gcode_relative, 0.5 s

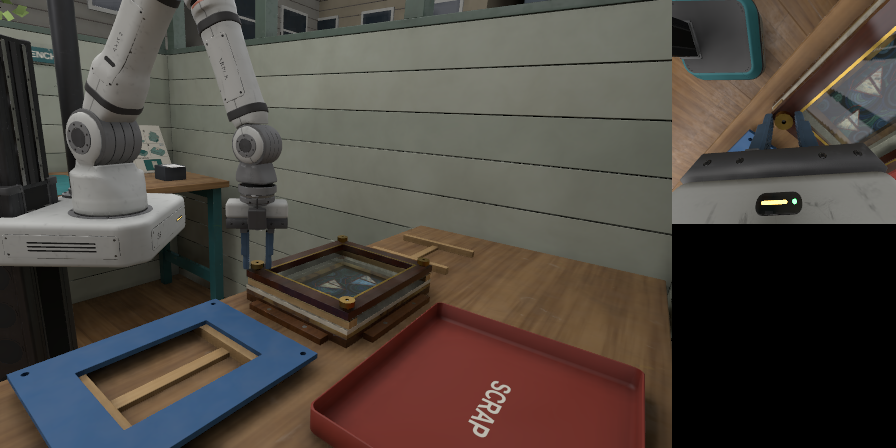R 399 -178 79, 0 0 -100, 100 8 0, 31. Base. Camera 466 -892 351, 11 96 -26, 99 -10 5

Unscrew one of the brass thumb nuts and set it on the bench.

G91 G1 X0.3 Y0.9 Z-0.5 A0.4 B-0.4 C-64.3 S30.6
